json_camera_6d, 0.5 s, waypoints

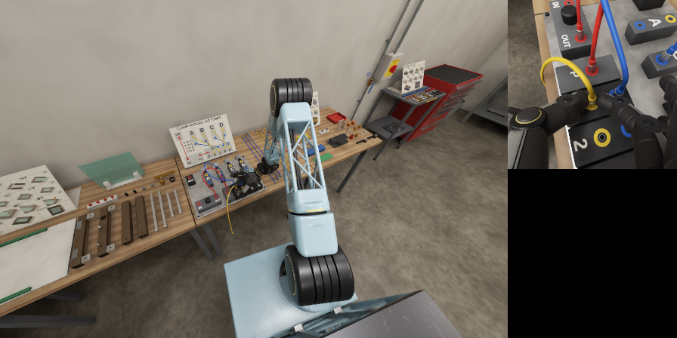R -106 120 1091, -71 55 44, -15 -73 67, 6, tips 0 -16 174, 30 95 176, 0 13 177, -30 106 172. Base. Head -17 49. Camera 1835, 0 -66 -75
{"arm": {"position": [-0.106, 0.120, 1.091], "rotation": [-0.688, -0.405, -0.602, -0.152, -0.731, 0.666], "gripper": 0.006, "thumb": [0.000, -0.016, 0.174], "index": [0.030, 0.095, 0.176], "middle": [0.000, 0.013, 0.177], "ring": [-0.030, 0.106, 0.172]}, "base": [0.000, 0.000, 0.000], "head": [-0.301, 0.850]}

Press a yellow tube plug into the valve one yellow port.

{"arm": {"position": [-0.106, 0.123, 1.095], "rotation": [-0.692, -0.405, -0.597, -0.150, -0.729, 0.668], "gripper": 0.000, "thumb": [0.000, 0.004, 0.164], "index": [0.030, 0.094, 0.177], "middle": [0.000, -0.021, 0.158], "ring": [-0.030, 0.108, 0.170]}, "base": [0.000, 0.000, 0.000], "head": [-0.298, 0.850]}
